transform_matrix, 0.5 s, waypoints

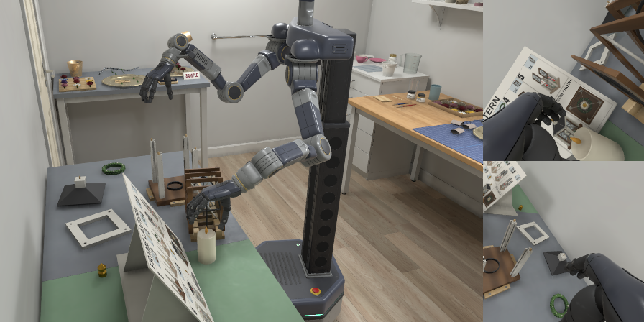R 599 58 1149, 5 12 -99, 67 74 12, 96, tips 15 -12 123, 21 106 124, 4 106 125, -13 107 122, -28 104 102. L 439 679 977, 28 23 -93, -96 9 -26, 69, tips 15 -5 124, 21 -89 126, 4 -90 125, -12 -90 122, -28 -91 109. Base. Camera 467 1717 1647, -11 -90 -42, -99 11 2
right matrix: -0.744 0.667 0.045 0.599 0.667 0.736 0.115 0.058 0.044 0.116 -0.992 1.149; gripper: 0.096; thumb: 0.015 -0.012 0.123; index: 0.021 0.106 0.124; middle: 0.004 0.106 0.125; ring: -0.013 0.107 0.122; little: -0.028 0.104 0.102
left matrix: -0.027 -0.961 0.277 0.439 -0.968 0.094 0.233 0.679 -0.250 -0.262 -0.932 0.977; gripper: 0.069; thumb: 0.015 -0.005 0.124; index: 0.021 -0.089 0.126; middle: 0.004 -0.090 0.125; ring: -0.012 -0.090 0.122; little: -0.028 -0.091 0.109
base: 0.000 0.000 0.000

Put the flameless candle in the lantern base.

right matrix: -0.988 0.154 0.022 0.603 0.155 0.967 0.200 0.057 0.009 0.201 -0.980 1.139
left matrix: -0.026 -0.961 0.277 0.439 -0.968 0.094 0.233 0.679 -0.250 -0.262 -0.932 0.977; gripper: 0.070
